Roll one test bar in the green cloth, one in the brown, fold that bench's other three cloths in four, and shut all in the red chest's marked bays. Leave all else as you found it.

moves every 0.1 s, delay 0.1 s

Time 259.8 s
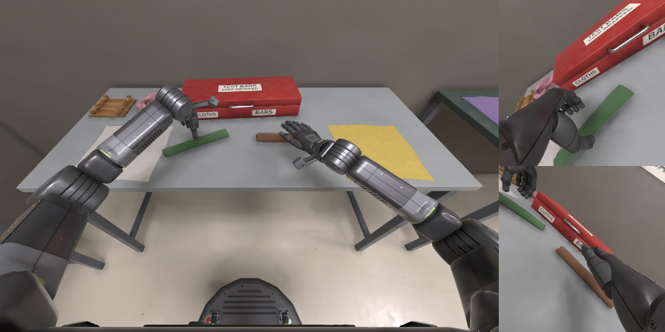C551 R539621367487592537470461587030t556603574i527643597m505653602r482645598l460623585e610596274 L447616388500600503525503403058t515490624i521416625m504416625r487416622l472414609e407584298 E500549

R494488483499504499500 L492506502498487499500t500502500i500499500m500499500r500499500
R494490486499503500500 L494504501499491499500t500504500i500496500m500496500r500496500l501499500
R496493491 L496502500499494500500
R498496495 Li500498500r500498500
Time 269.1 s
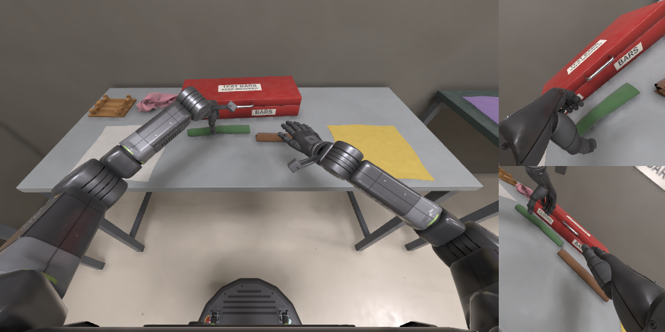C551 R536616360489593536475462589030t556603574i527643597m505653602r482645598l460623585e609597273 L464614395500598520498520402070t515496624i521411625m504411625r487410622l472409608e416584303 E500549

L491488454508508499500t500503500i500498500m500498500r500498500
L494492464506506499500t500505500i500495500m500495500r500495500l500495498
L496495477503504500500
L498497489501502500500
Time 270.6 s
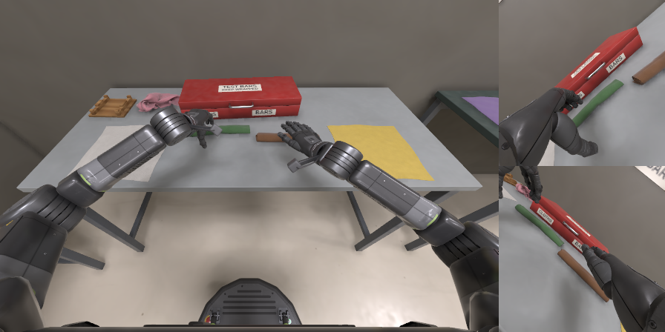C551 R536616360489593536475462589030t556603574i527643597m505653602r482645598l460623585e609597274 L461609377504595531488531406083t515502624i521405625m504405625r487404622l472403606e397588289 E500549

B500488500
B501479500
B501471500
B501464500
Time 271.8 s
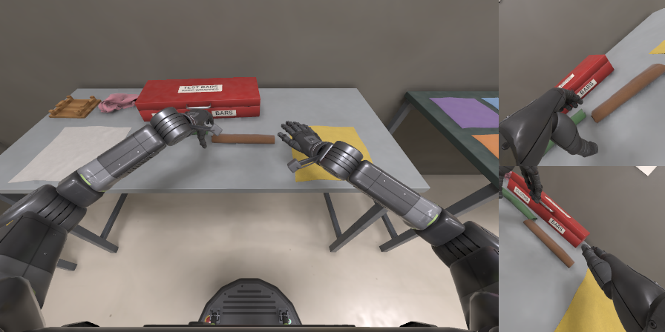C551 R536616360490593536475462589030t556603574i527643597m505653602r482645598l460623585e610597274 L461609377504595531488531406083t515502624i521405625m504405625r487404622l472403606e397588289 E500549

B502435500
B502436500
B502439500
B502441500
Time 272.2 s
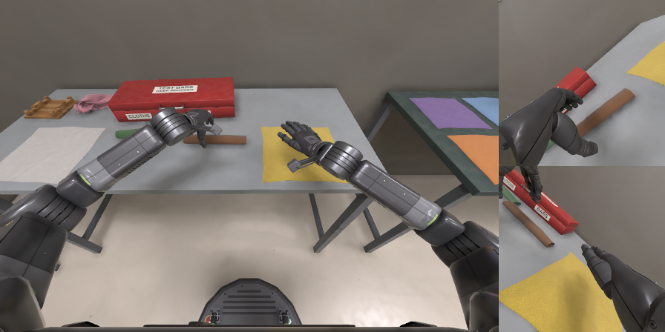C551 R536616360489593536475462589030t556603574i527643597m505653602r482645598l460623585e609597274 L461609377504595531487531406083t515502624i521405625m504405625r487404622l472403606e396588289 E500549

B502446500
B502451500
B502456500
B501463500
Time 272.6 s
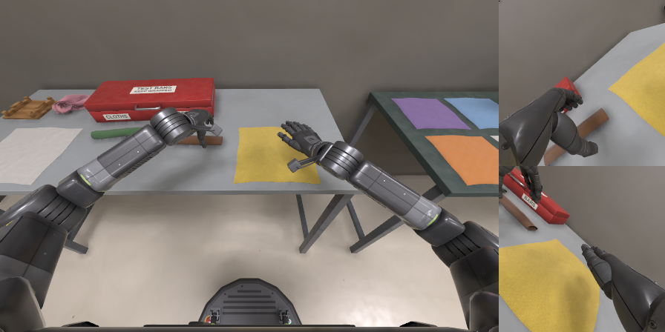C551 R536616360489593536475462589030t556603574i527643597m505653602r482645598l460623585e609597274 L461609377504595531487531406083t515502624i521405625m504405625r487404622l472403606e396588289 E500549

B501470500
B501477500
B501485500
B500493500
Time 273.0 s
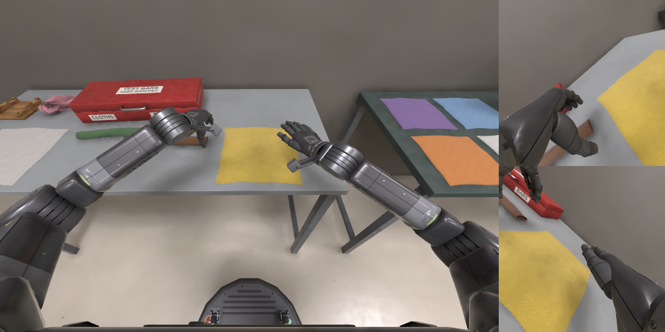C551 R536616360489593536475462589030t556603574i527643597m505653602r482645598l460623585e608598274 L461609377504595531487531406083t515502624i521405625m504405625r487404622l472403606e395588289 E500549

hold
hold
hold
R502499499500501500500
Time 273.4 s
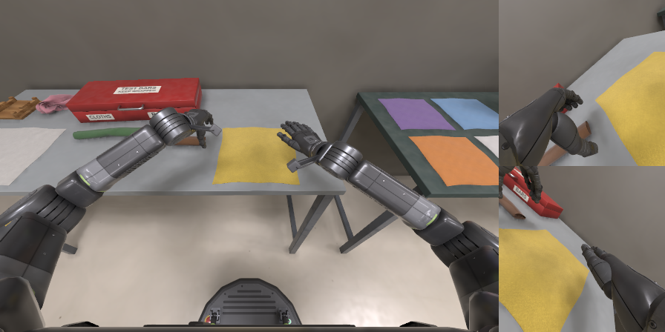C551 R536616360490593536475462589030t556603574i527643597m505653602r482645598l460623585e609598274 L461609377504595531488531406083t515502624i521405625m504405625r487404622l472403606e396588289 E500549

hold
R500499499
hold
hold
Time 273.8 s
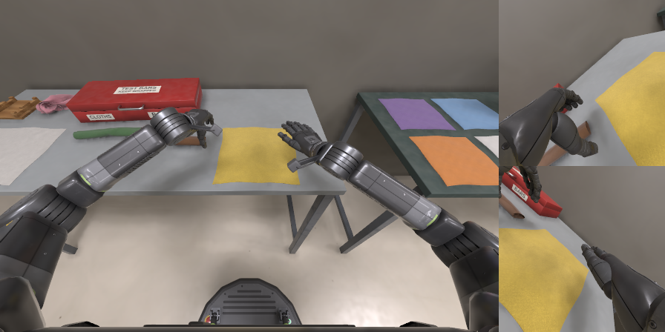C551 R536616360490593536476462589030t556603574i527643597m505653602r482645598l460623585e609598274 L461609377504595531487531406083t515502624i521405625m504405625r487404622l472403606e396588289 E500549

hold
hold
Rt505497502i499498503m500499501
Rt521476515i497488513m500491509r500497503l500499501
Rt519447533i496477520m499476518r502488511l502496505
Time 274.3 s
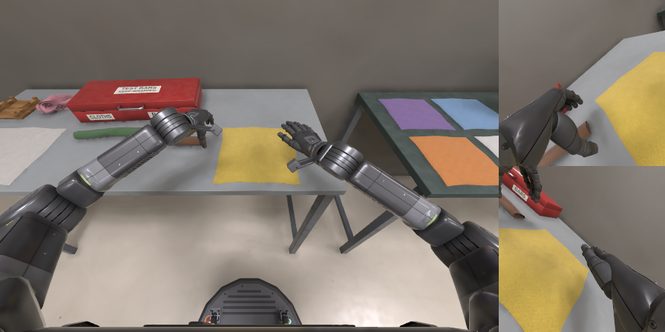C551 R536616360490593536476462589031t557603575i527643597m505653602r482645598l460623585e609598274 L461609377504595531487531406083t515502624i521405625m504405625r487404622l472403606e397588289 E500549

Rt491421544i496470521m499467519r503480516l505492509
Rt446411535i497479513m500468514r504475516l509486513
Rt444436515i498485507m500480506r503483510l509486512
Rt466466501m500488502r502483507
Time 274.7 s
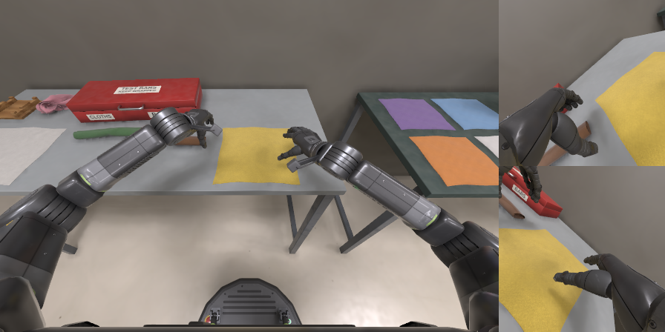C551 R536616360490593536476462589079t555523623i522613621m504619624r486624615l466615595e609598274 L461609377504595531488531406083t515502624i521405625m504405625r487404622l472403606e397588289 E500549

Rt490486497
Rt493495499l501500500
R500500496501500500500 L501501495501500500500t500502500i500498500m500498500r500498500l500499499
R500502493 L503504488502501500500t500500501i500500501m501500500r501500500l500501500
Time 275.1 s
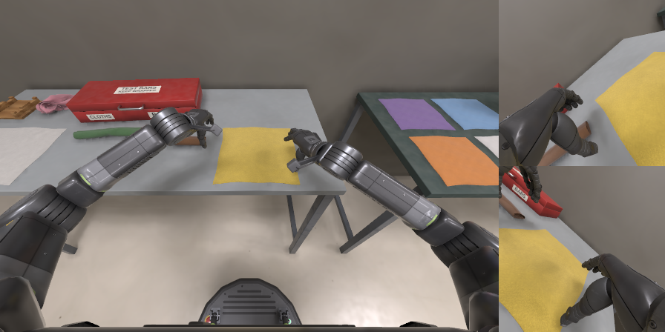C551 R536616360490593536476462589096t519488623i521603625m504607626r487607621l472602604e609598274 L461609377504595531488531406083t515502624i521405625m504405625r487404622l472403606e397588289 E500549

R501506487503501501500 L505509478504501499500t500503500i500497500m500497500r500497500l500497499
R501510481505501501500 L507514468506501499500t500501500i500499500m500499500r500499500l500499500
R502514476506502501500 L508519460508502499500t500504500i500496500m500496500r500496500l500497499
R502515473507502502500 L510523455509502499500t500501500i500499500m500499500r500499500l501500500
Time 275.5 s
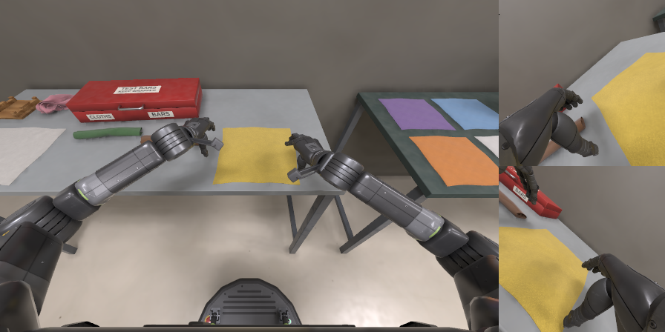C551 R537619355489591540477458588096t515488623i521603625m504607626r488607621l473602603e611600268 L463613369505593536487537408087t515504624i521402626m504402625r487401622l472401605e394593283 E500549

R501517472507502502500 L510526453509502498500t500504500i500497500m500495500r500496500l500497498e490521466
R501519472507501502500 L511527453509503498500t500502500i500499500m500498500r500498500l500498499
R502521474506501501500 L510526456508503498500t500504499i500496499m500496500r500496500l500496498
R502528476504502501500t503490498 L509525462507502499500t500501500i500499500m500499500r500498500l500497499
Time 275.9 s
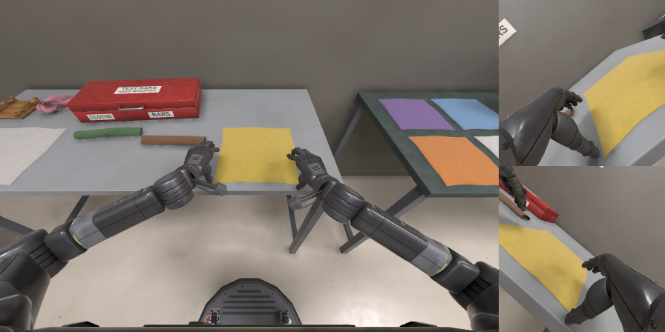C550 R537624345488585551480448583094t513497625i521604625m504607626r488607622l473602603e613606255 L468624350509587549484550415096t515508624i521398625m504398625r487398622l472400605e389602269 E500549

R501532482503502501500t505478496 L508532469504501499500t504515497i500497499m500496500r500496500l500497498
R500533488t507464494e495511477 L507535478501501499500t509530495
R500535494499501500500t510451491e495509484 L505535488499501500500t512546493
R500536499t512441488 L503535495t515559491
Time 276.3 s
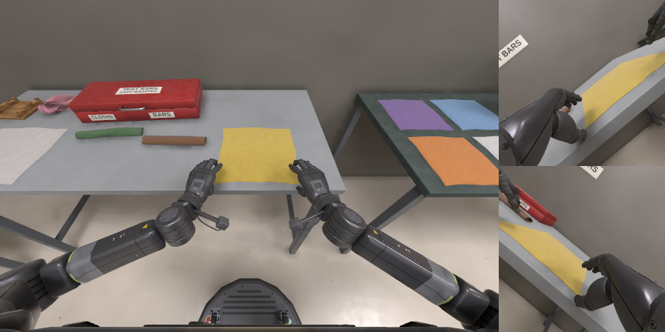C550 R538628338488581557482441579063t508528625i521604625m504607626r488607622l473602603e613609247 L471629339511581558483559421061t502470624i521395625m504395625r487394622l472396602e389608259 E500549

R501501504499500500500t513450496i500486501m500479500r500480500l499488505 L500499506499500500500t518570488
Rt516446495i500482500 Lt521578485l500500501
Rt508477494 L499507506498499499500t524559482
Rt497516502i500495499r500496500 Lt503496502
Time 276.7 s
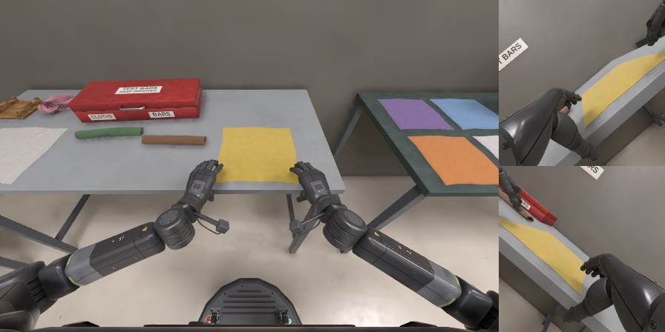C550 R538628337489581557482441579090t520486622i521590626m504590626r488590622l472591609e613608245 L471629338511581558481559421096t516525618i521395624m504394625r487393622l472395602e389608258 E500549

Rt495523504 Lt493484507l500499500
Rt496519503 Lt490482509
Rt497510500 Lt495489504
hold
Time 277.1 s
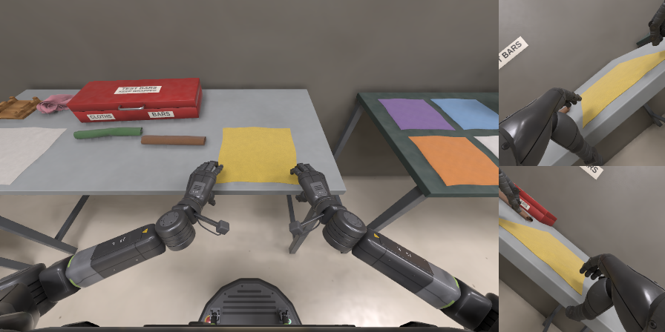C550 R538628337488581558482441579068t517503624i521585625m504586626r488587622l472587610e613609244 L471629337511580558483560422096t517517621i521395624m504394625r487393622l472396602e389609257 E500549

hold
hold
hold
hold
hold
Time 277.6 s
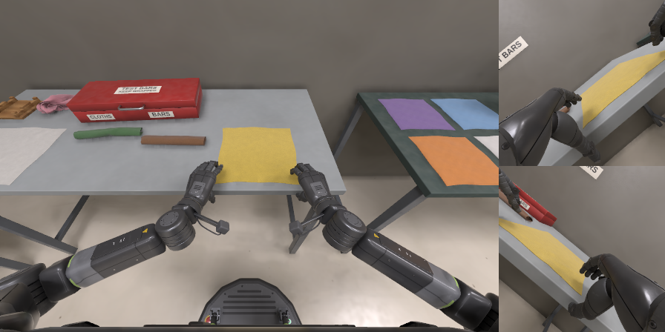C550 R538629337488581558482441579063t515508624i521585625m504586626r488586622l472587610e613609244 L471629337511580558483559422096t515513623i521395624m504394625r487393622l472396602e389609257 E500549

R499502501t500494500i500506500m500505499r500505500l500506498 L500502500499500500500
R499505500499500500500t500498500i500502500m500502499r500502500l500503499 L500505499
R500508499t500494500i500506500m500506500r500506500l500507498 L501508498499500499500
R500510499499500500500t500498500i500501500m500502500r500502500l500503499 L501510498498500499500
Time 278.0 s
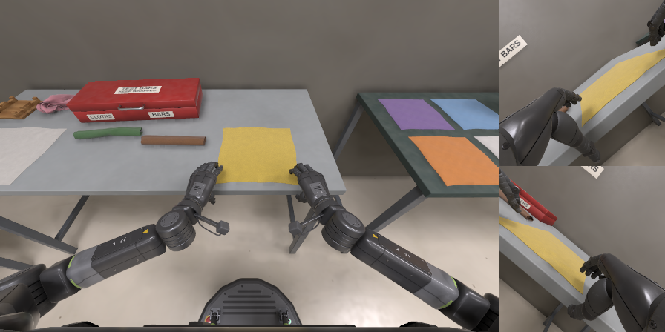C550 R538630336488581557482441579069t515505624i521589625m504589625r488589622l473590609e613609244 L471630337511581558483559421096t515513623i521395624m504394625r487393622l472396602e389609256 E500549

R499511500499500501500t500493500i500507500m500507500r500507500l499507497 L501510499
R499512500499500501500t500489500i500511500m500510500r500510500l499510496 L501510499499500500500
R500512500499500500500t500486499i500513499m500514500r500514500l500510495 L500511499e501500499
R500511500i500508499r500509500l500509495 L500512500
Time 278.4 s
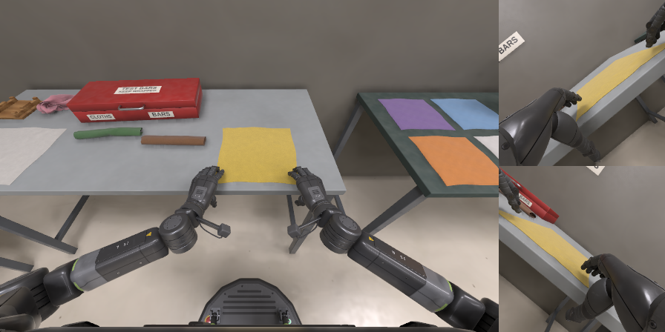C550 R538635336487582556483442580091t515494624i521600625m504599625r487600622l472597606e612610242 L472635336512582556483557420096t515513623i521395624m504394625r487393622l472396602e390610255 E500549

R500511500 L499511500
R500511500 L500511500
R500508501l499504498 L500508500
R500505501 L500506500
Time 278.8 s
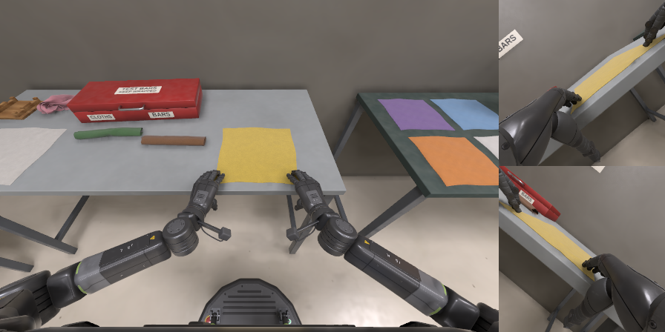C550 R538640336487582556482442580096t515488623i521606624m504607625r487606622l473601604e610612241 L472640336512582556483558420096t515513623i521394624m504393625r487393622l472396602e390611254 E500549

R500505501
R500504501m500498501
Rm500497501 Lm500503501
Rm500496501r500500499 Li500503501m500504501
hold
R500503498m501495502 L500503498m500505501
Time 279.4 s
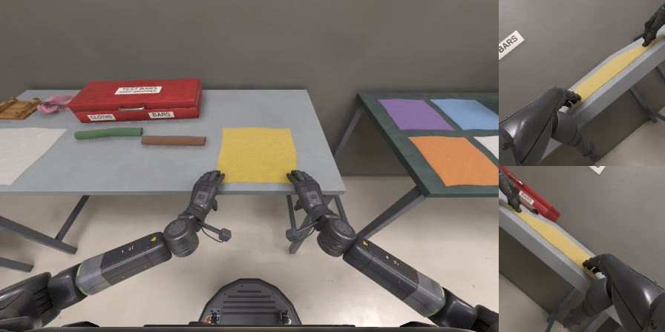C550 R538641337487581557482441579096t515487623i521607624m504609624r487607622l472604602e610613240 L472640336512581557483558421096t515512623i521392624m504391625r487393622l472396602e391612254 E500549

R500503495i501498501 L500503495i500504501
R500503490i501497501m501494502e504497495 L500503490
R500503485m500492501e505496492 L499503485m500506501
R501503482i500496501e504496489 L499503482i500504502
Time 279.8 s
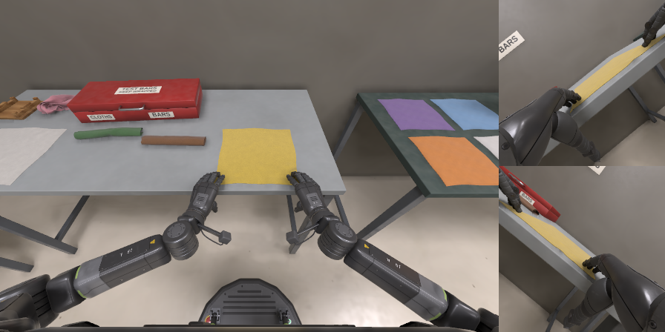C550 R538641334487581557482441579096t515487623i521607624m504610625r487607621l472604602e610612238 L472640334512581557483558421096t515512623i521393623m504391625r487393622l472396602e390612252 E500549

R501503481m500491501e504497487 L500503481i500505502m501507501
R500503482e503497488 L500503482
R500503484m500492502e503497490 L499503485
R500503489m500492502e502497492 L499503488m500507502
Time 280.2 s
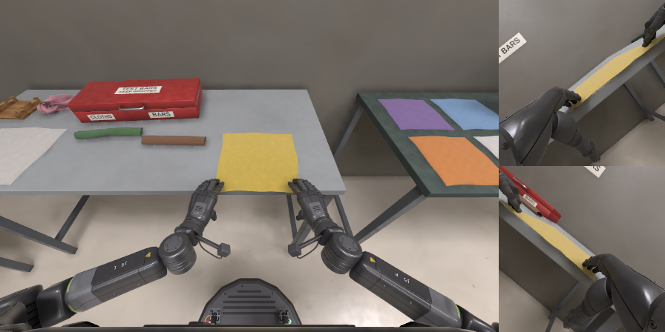C550 R538640326487581557483441579096t515487623i521606624m504608625r487607621l472604602e612611233 L472640326512581557483559421096t515512623i521393624m504393625r487393622l472396602e389612248 E500549

R500503492e501498495 L500504492i500505502
Ri499497501e501499498 L500504496
Rm500492501
R501504500m500491501 Lm500507501
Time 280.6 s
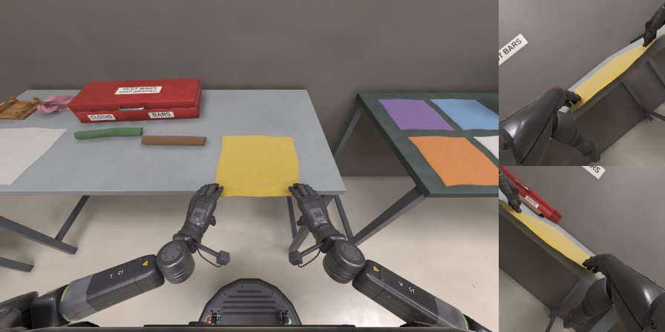C550 R538640323487581557482441579096t515487623i521606624m504607625r487607621l472604602e613610230 L472640323512581558483559421096t515512623i521394624m504393625r487393622l472396602e388611246 E500549

Li500505501
Ri500496501 Lm500507501
Ri500495501
Ri500494502
Ri500493502
R500503500i500492502m500492502 L500504500
R500500500i500491502 L500500500
R500495500t500501501i500489503m500491502r500499501 L500495500t500499501m500507501r500501500
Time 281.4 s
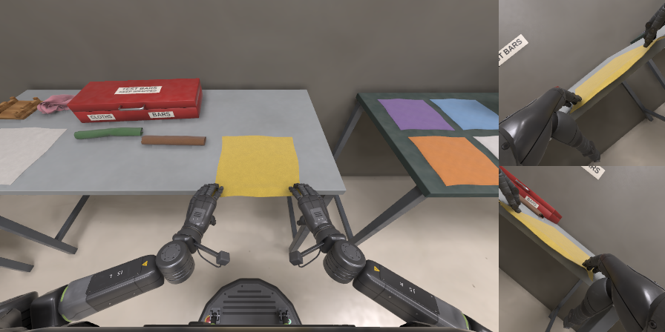C550 R538640323487581557482441579096t515487623i521604624m504606625r487607621l472604602e613610230 L472640323512581558483559421096t515512623i521396625m504394625r487393622l472396602e388611246 E500549

R498494502503501501500i500490503m500493501 L501494502502500499500
R496494506508501502500t500502501i499491502m500495500r500498500l500499501 L504494506508500498500t500499501i501500500r500502500l500501501
R494495509513500503500i500499500m500503499 L506495509513499497500i500495499m500497499
R493496511516500503500t500503501i500506499m500504499r500497500l500498501e480515485 L506497511516499497500t500497501i500496499m500497499r500503500l500503502e510509495
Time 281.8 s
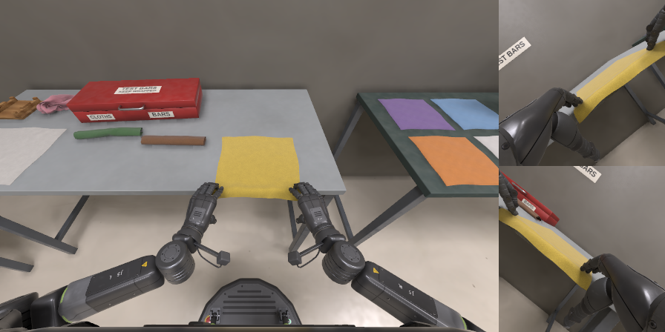C550 R537637324487577562484437576092t515489623i521592628m504597627r487605622l472604603e611612228 L473637323513578562484563424094t515511623i521403627m504401626r487395622l472396602e389612245 E500549

R495499509515500503500i500509498m500504499 L504499510515500497500i500497499
R497500508513500503500t500504500i500505498m500500499r500498500l500501500 L503500508513501497500t500496501m500502500l500501501
R498501507512500503500t500507502i500500499r500497500l500498501 L501500507512500497500t500497501m500501500r500503500l500502501
R499501507511500502500t500501500i500506499r500499500l500501500 L501500507511500498500t500488502i500503500m500503500r500505500l500503502
